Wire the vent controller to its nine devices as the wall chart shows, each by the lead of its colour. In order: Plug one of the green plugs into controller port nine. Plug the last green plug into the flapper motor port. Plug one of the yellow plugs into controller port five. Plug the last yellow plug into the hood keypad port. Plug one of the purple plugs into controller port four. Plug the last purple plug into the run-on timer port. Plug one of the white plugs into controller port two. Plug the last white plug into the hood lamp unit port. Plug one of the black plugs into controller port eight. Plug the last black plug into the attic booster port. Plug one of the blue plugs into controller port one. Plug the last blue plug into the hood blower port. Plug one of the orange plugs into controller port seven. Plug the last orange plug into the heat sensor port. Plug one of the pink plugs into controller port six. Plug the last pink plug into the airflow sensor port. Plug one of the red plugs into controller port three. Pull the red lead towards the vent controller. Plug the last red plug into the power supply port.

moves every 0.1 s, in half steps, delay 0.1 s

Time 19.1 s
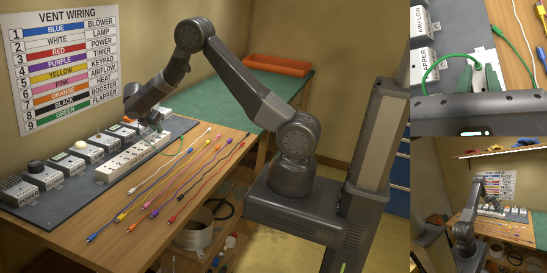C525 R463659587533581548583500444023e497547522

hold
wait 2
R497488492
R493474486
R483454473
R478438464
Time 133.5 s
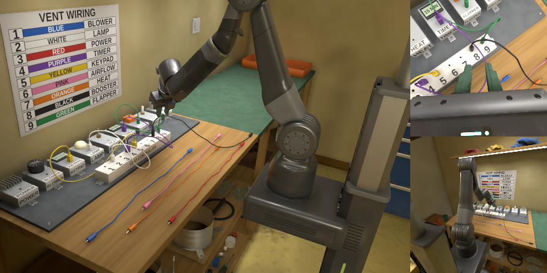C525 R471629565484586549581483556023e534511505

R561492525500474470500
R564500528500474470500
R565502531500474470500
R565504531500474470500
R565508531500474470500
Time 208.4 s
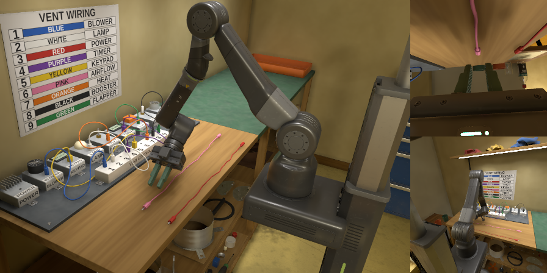C525 R471661486468557425592499461023e506535518

R486524463502502501500
R483530458502504501500
R486532463
R492530474
R496524485
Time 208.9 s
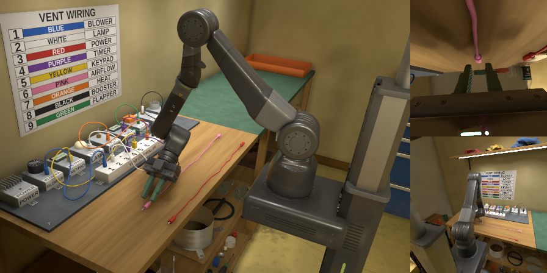C525 R467669477467558426591500459023e498541513

R499518493
hold
hold
R503498499
R503500499500500500477
hold
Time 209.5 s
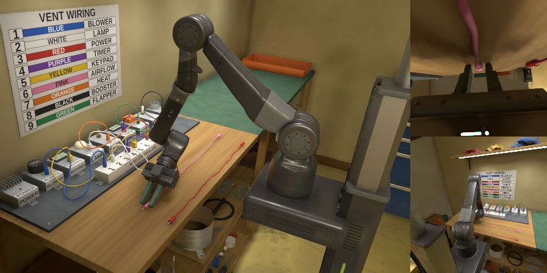C525 R467671476466558426591500459023e496543513

hold
hold
hold
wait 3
R502490501
R502478501
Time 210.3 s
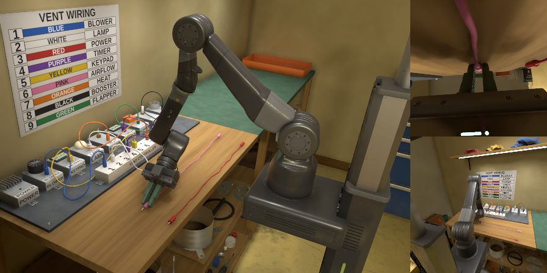C525 R467671476467558426591500459012e497543513

R501458507504498502500
R499442513510496502500
R498434525517492501500
R496436533523490501500
R493442541530488502500
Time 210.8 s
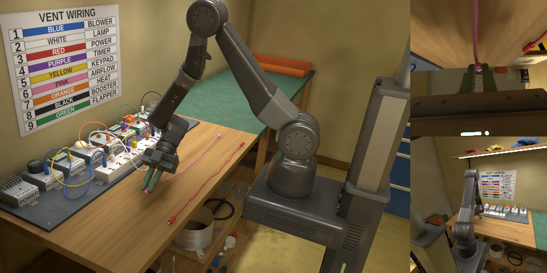C525 R466657481470566431593505464012e509528508

R492450542532486501500
R492460542534484502500
R492466544536484503500
R493470547536484503500
R494472550536484503500
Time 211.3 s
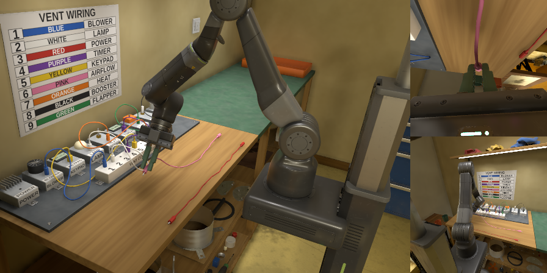C525 R464646493477584450597515480012e522517500

R495474552536484503500
R495478552537484501500
R496482555537484501500
R497486557536484503500
R495488561536484503500
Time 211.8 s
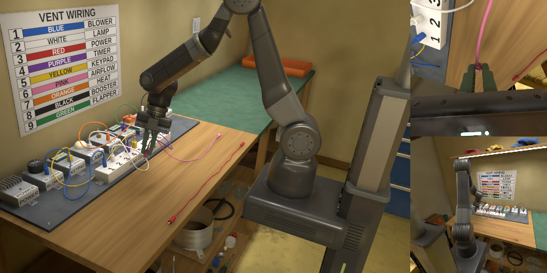C525 R462640509481596479598520503012e528513496

R497492562536484503500
R497494562536484503500
R497492562536484503500
R496492564536484503500
R496492564537486501500
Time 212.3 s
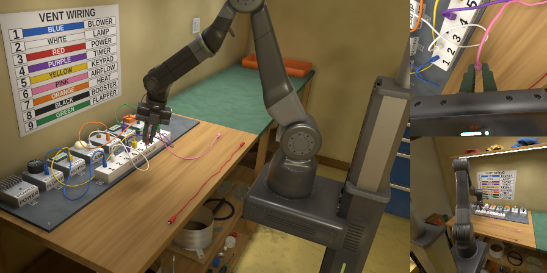C525 R461638524480598505596518521012e530512496

R496494564537486501500
R497496562536484503500
R499504563534484502500
R498512560534486502500
R499524556531486503500
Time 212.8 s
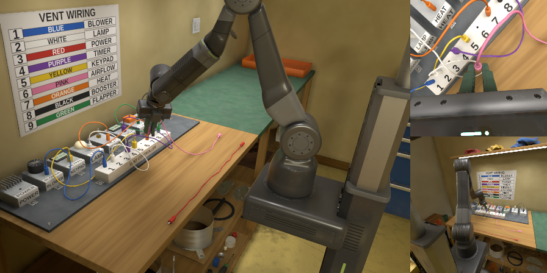C525 R459638541477592533592509538012e527514498

R499534552529486504500
R498542549525488502500
R495548546522490501500
R488546538517492501500
R479538532510494502500
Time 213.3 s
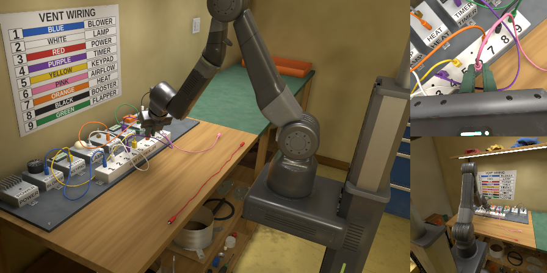C525 R457649553472583549588501548012e517522509

R471522527505496502500
R464512522
R469506515
R480504511
R491500505
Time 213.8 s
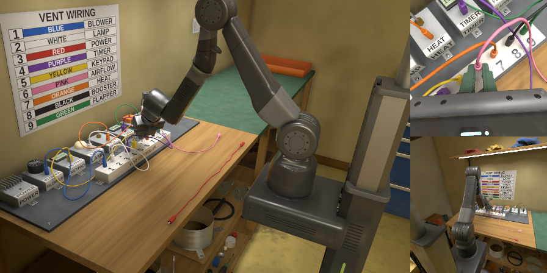C525 R450653559471581551587500550012e511528513

hold
hold
hold
hold
R502504501501500498500
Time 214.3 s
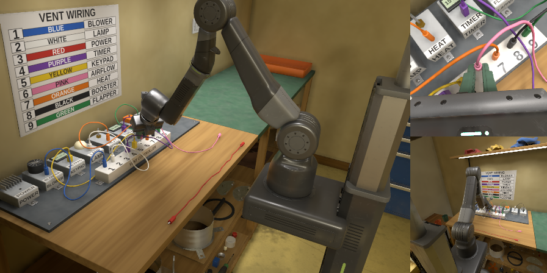C525 R449653559471581551587500550012e511528513

R502508501
R501510498
R503510499
R503512499
R503514499
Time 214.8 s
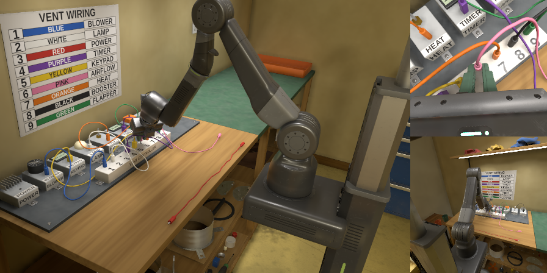C525 R449656559471581551587499550012e509530514

R502518501
R502520501
R502520501
R502526501
hold
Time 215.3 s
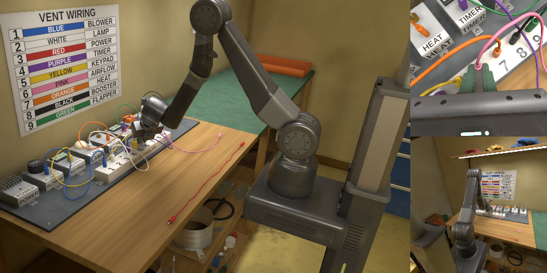C525 R449659559471580552587499550012e508532515

hold
R502510501
R502504501
R502500501
R502496501
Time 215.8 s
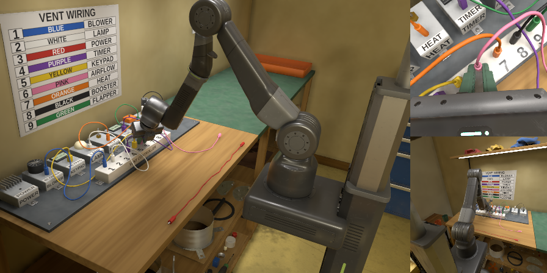C525 R449659559471581551587499550012e508532515

hold
hold
R502498501
R502500501500500500511
R502502501
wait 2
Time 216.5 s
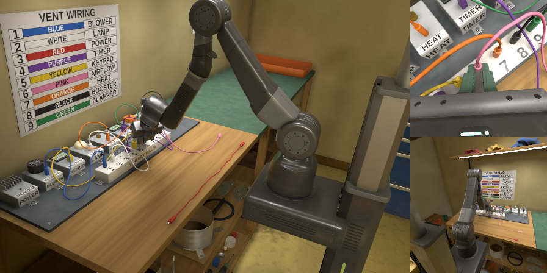C525 R449659559471581551587499550023e508532515

hold
hold
R505490493
R509476484
R516456472
R523440462
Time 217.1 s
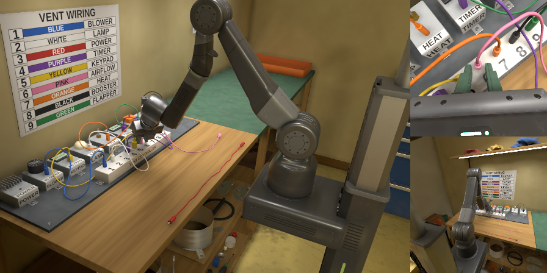C525 R450656557471581551587499550023e511528512

R527426457501498498500
R528420460501494494500
R528418471502490486500
R530424481503484479500
R535440494500480474500
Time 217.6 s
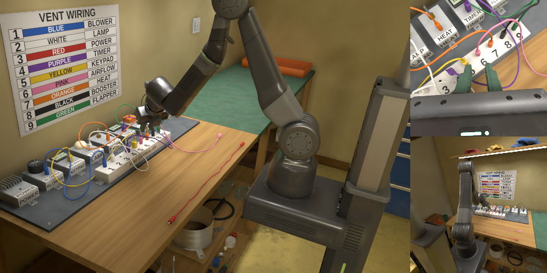C525 R457636548474583550583493555023e527514499

R538456508501478472500
R541474522501476472500
R545488531502474470500
R549498539502474470500
R548502541502476470500
